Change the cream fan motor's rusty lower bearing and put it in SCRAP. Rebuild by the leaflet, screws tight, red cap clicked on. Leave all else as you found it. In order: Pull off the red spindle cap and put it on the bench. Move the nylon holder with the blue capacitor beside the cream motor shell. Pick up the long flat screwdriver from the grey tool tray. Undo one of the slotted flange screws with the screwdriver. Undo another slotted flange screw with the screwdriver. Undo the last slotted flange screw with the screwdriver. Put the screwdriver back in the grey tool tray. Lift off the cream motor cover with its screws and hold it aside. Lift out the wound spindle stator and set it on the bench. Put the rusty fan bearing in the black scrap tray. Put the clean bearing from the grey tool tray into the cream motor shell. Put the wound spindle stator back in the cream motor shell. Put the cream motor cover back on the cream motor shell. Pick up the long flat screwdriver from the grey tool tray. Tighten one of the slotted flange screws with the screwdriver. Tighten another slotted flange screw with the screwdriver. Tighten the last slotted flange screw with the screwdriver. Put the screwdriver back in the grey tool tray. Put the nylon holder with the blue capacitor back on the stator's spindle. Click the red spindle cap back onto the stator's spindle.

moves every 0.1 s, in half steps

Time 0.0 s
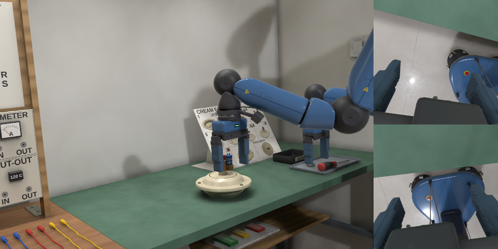C507 R608583593500600500576500565094e685532571 L524565520500600500576500565094e598530501

hold
E490501
E464502
E432505
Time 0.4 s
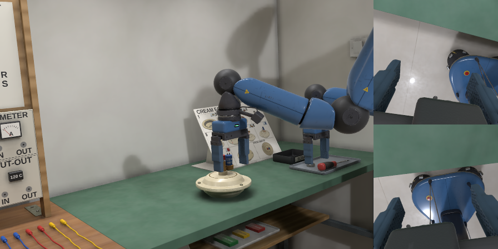C507 R608583593500600500576500565094e685532571 L524565520500600500576500565094e598530501

E405506
E396507
E407506
E437504
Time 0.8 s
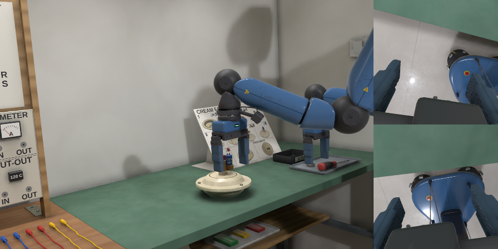C507 R608583593500600500576500565094e685532571 L524565520500600500576500565094e598530501

hold
hold
hold
hold
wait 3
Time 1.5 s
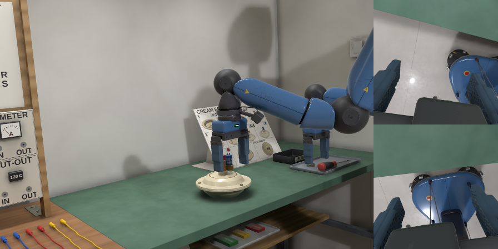C507 R608583593500600500576500565094e685532571 L524565520500600500576500565094e598530501

R500492500e500492500 L500492500e500492500
R500478500e500478500 L500478500e500478500
R500462500e500464500 L500462500e500464500
R501450498e500458500 L501450498e499458502
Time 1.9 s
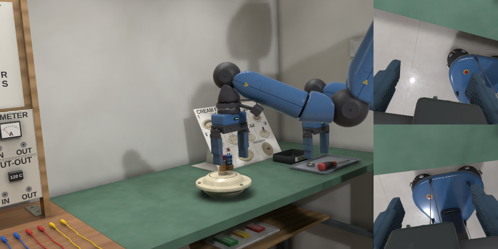C507 R608578593500600500576500565094e685528571 L524560521500600500576500565094e598526501

R501448498e500458500 L501446498e497456500
R500454500e500458500 L500452500e499458502
R500460500e500458500 L500460500e500460500
R502466501e500460500 L500468500e503460500
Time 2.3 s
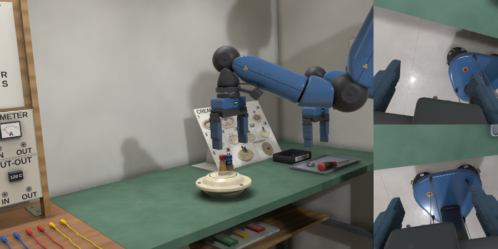C507 R608566593500600500576500565094e684519571 L524549520500600500576500565094e597516501

R502480501e503468500 L500480500e504468498
hold
hold
hold
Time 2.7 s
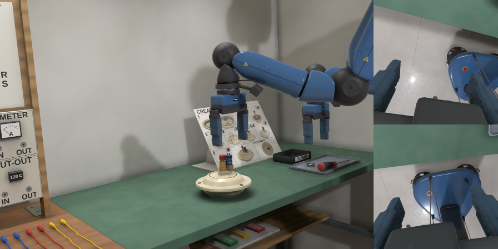C507 R609565593500600500576500565094e685515571 L524547520500600500576500565094e598512501

hold
hold
B501501502
B506506506
R498498499 B512512512
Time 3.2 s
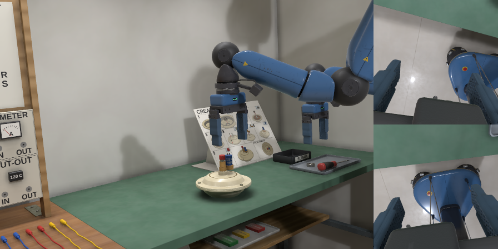C507 R607565593500600500575500566094e683515571 L523547519500600500575500566094e596513500

B518518519
B522523525
B527529529
B530532532
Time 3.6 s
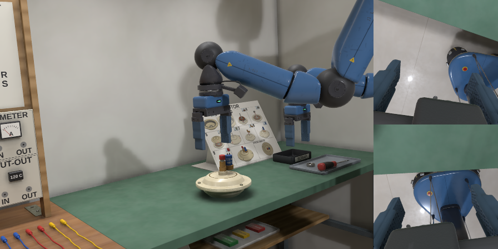C507 R587565587500600500570500571094e665515571 L509547508500600500570500571094e584513494

B531534535
B531534536
B531533535
B530532533
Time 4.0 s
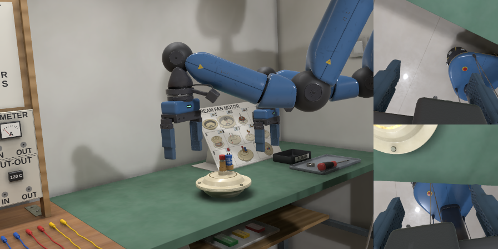C507 R562565577500600500563500577094e638515568 L492547491500600500563500577094e566512483

B528529531
B525525527
B520520521
R506498501 B514515515
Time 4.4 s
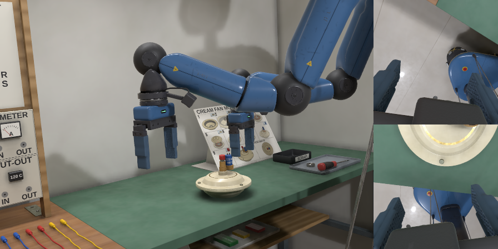C507 R539565566500600500556500583094e618515564 L477548474500600500556500583094e553512474

B508509509
hold
hold
hold
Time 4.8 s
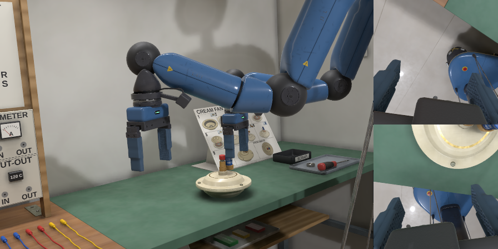C507 R535565563500600500554500584094e614515563 L474547470500600500554500584094e550512472

hold
hold
hold
hold
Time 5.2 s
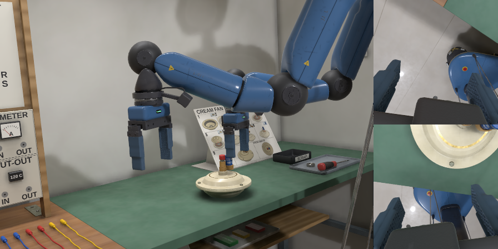C507 R535565563500600500554500584094e614515563 L474547470500600500554500584094e550512472

hold
hold
hold
R521502517500494500460 L509502525501512504500
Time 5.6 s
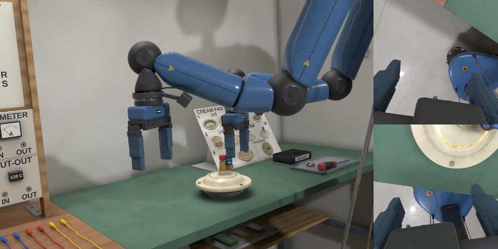C507 R535565563500600500554500584094e614515563 L474547470500600500554500584094e550512472

R545508535500486500460 L518506553500524507500
R568512553500480500460 L531508580499536506500
R586512566500476500462 L539508601499544503500
R595514572500474500500 L543508610500550500500
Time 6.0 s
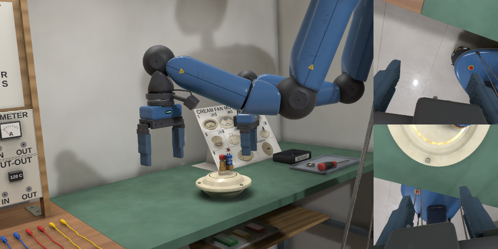C507 R548567574500600500542500591057e627519565 L480549486496600500574503567094e558515477

R596514574500472500500 L543508610499550498500
R594514575502472499500 L543510610501550497500
R593516573502472499500 L543512610499552496500
R593516573502472499500 L542514609499552496500
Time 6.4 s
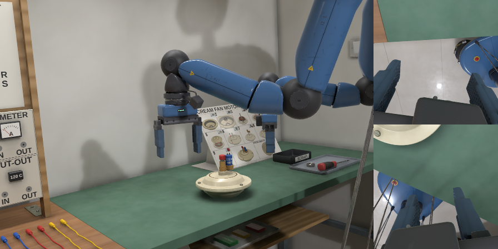C507 R567570589499600500524501597048e644521564 L489551508498600500592502539094e562516483

R593516573502472499500 L543512610499550496500
R594514575502472499500 L543510610501550497500
R597514575502472499500 L543508610500550500500
R596516574502472499500 L543510610500550500500
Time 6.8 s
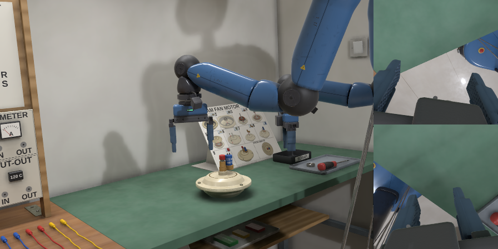C507 R587573605499600499503501600048e654521559 L498553532500600499600500500094e563515491

R594516575502472499500 L541512611502550499500
R592514576502472499500 L541510611502550499500
R592514576502472499500 L541510611502550499500
R594516575502472499500 L539510608502550499500
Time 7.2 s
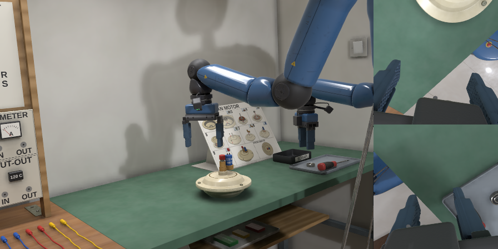C507 R611577623499600499479501598048e653521555 L509556560500600499591500458094e562512502

R595516577502472499500 L538508602503548501500
R596514578503472498500 L532506582503538501500
R595514577503472498500 L523504557500524500500
R594514575501472497500 L510502530500512500500
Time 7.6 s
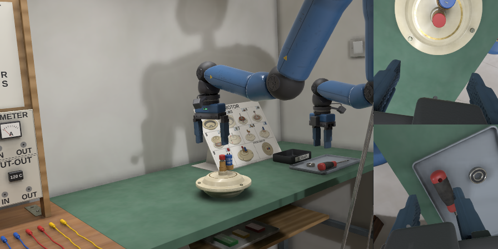C507 R631580639499600500458500591048e648521561 L516558578500600499575500434094e561507513

R586512570501474497500
R570510557502480499500
R549506539502486499500
R526502521501492497500
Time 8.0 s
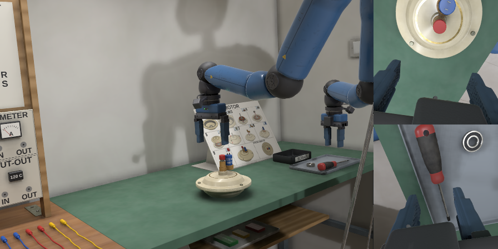C507 R647583651499600499445500583048e648521571 L516558579500600500574500433094e561506514

R508500509
hold
hold
hold
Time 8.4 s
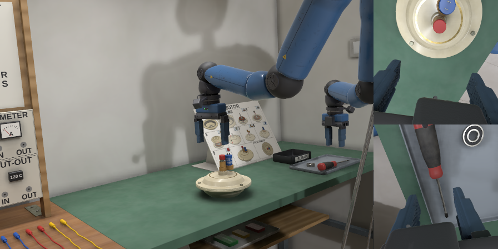C507 R648583652500600499444501583048e648521572 L516558579500600500574500433094e561506514

hold
L510510512500506500460
L522522526500512500460
L531534540500518500460
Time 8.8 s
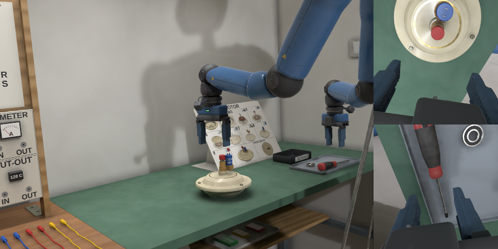C507 R648583652500600499444500583048e648521572 L518561582500600500571500430094e562506515

L535542546502522499500
L530542538502518499460
L520540523501510502464
L507536510501504502500
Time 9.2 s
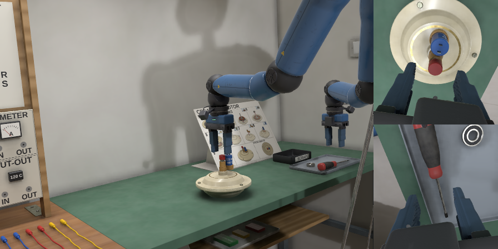C507 R648583652500600499444501583048e648521572 L524570590500600500562500421047e563503520

L501532502
L500518500
hold
hold
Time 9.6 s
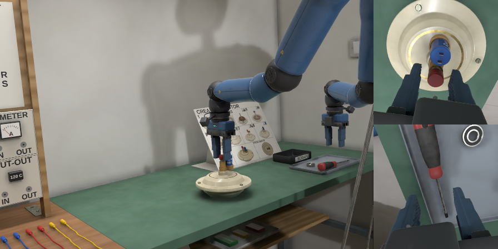C507 R648583652500600499444500583048e648521572 L524574590500600500561500421040e562502521

L502500499500500500460
hold
hold
hold
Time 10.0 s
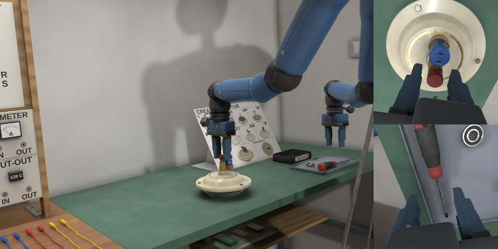C507 R648583652500600499444500583048e648521572 L524574590500600500561500421037e563503521

hold
hold
hold
hold
L500486500
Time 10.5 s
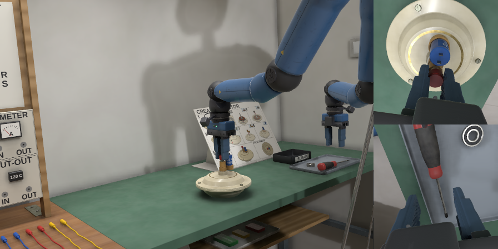C507 R648583652500600499444500583048e648521572 L524574590500600500561500421020e563503521

L502472499
L512454497
L532446494
L569464489
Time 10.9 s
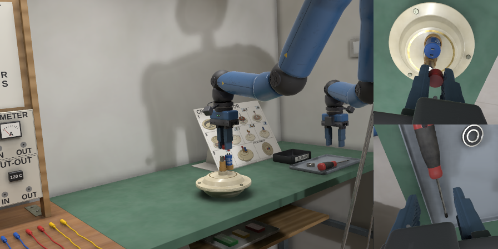C507 R648583652500600499444501583048e648521572 L529564589499600500561501421020e565505519

L601494482
L608532482
L599564483
L584586486
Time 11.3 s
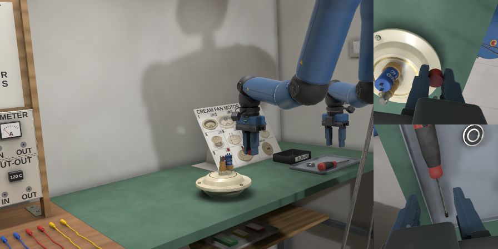C507 R648583652500600499444500583048e648521572 L552574586499600500561500421020e576512511

L571596487
L562598488
L554596491
L534584494
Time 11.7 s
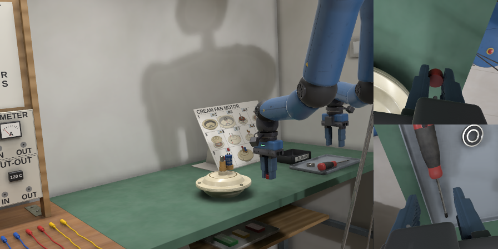C507 R648583652500600499444500583048e648521572 L564595583500600499561500421020e581513509

L513570498
L503552501
L500534500
L499516498
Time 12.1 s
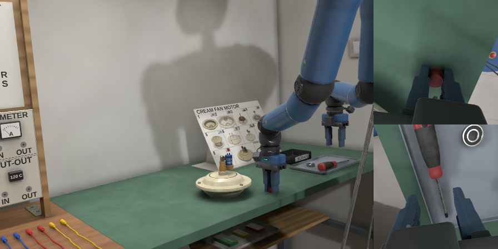C507 R648583652500600499444500583048e648521572 L565605583500600500561500421020e580511513

hold
hold
L500500500500500500520
hold
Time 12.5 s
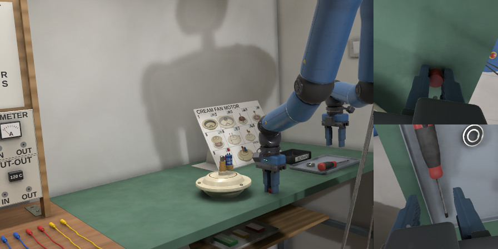C507 R648583652500600499444500583048e648521572 L565605583500600500561500421020e580511513

hold
hold
hold
hold
L500494500
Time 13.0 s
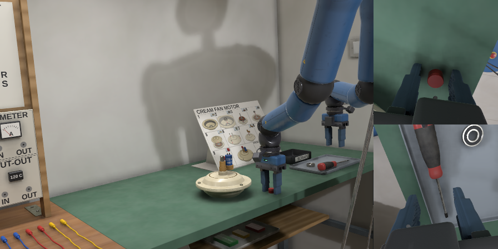C507 R648583652500600499444500583048e648521572 L565605583500600500561500421040e580511513

L500472500
L496446501
L479420501
L460404505
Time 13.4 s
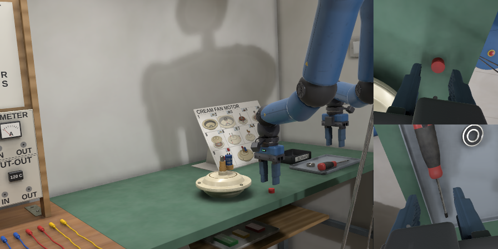C507 R648583652500600499444500583048e648521572 L563594584500600500561500421040e581513509

L445398507
L433400510
L422406512
L413418513
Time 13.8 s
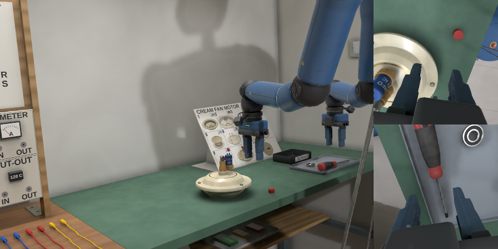C507 R648583652500600499444500583048e648521572 L551575585500600500561500421040e576512510

L401450517
L395482518500500500500
L412498515
L439502509
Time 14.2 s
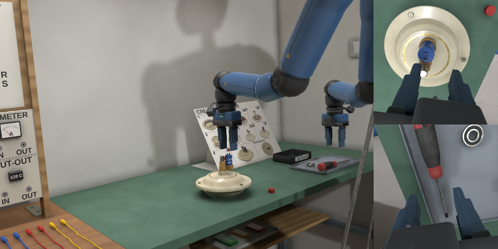C507 R648583652500600499444500583048e648521572 L528566589501600500561500421040e565505518

L469502504
hold
hold
hold
